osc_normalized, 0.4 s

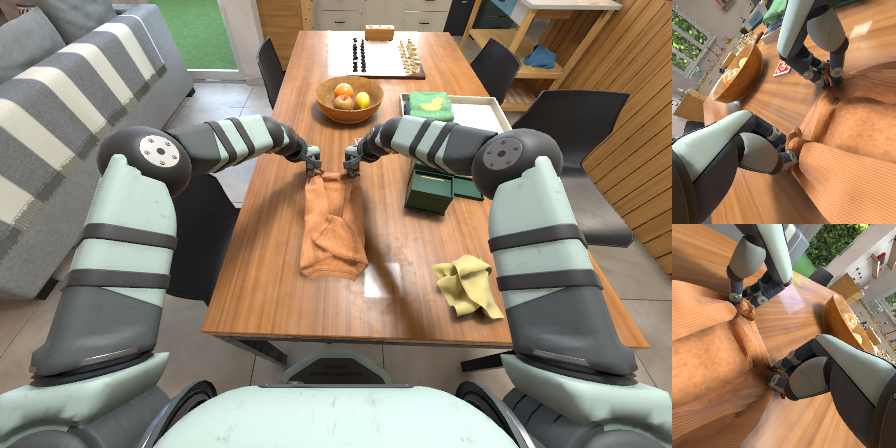R 670 -45 766, -3 7 -100, 92 39 0, 1, tips 14 29 105, 18 43 106, 3 43 106, -11 38 103. L 671 66 766, -3 -6 -100, -93 36 1, 0, tips 12 -29 105, 18 -42 106, 3 -42 106, -11 -39 102. Base. Head 0 55. Camera 125 0 1277, 57 0 -82, 0 -100 0

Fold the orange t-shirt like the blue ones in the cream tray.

[-0.043, 0.000, 0.203, -0.001, 0.001, 0.015, 1.00, 0.000, 0.000, 0.000, 0.000, 0.000, 0.000, 0.000, 0.000, 0.000, 0.000, 0.000, 0.000, -0.039, -0.001, 0.200, 0.000, 0.002, -0.014, 1.00, 0.000, 0.000, 0.000, 0.000, 0.000, 0.000, 0.000, 0.000, 0.000, 0.000, 0.000, 0.000, 0.000, 0.000, 0.000, 0.000, 0.000]
